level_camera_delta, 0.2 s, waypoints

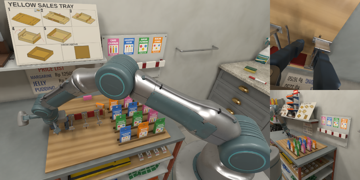R -366 659 546, -12 94 32, -94 0 -35, 34. Base. Camera 1507, 4 57 82, 100 -7 0

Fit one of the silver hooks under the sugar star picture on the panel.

R500500501501500501466 B500500500
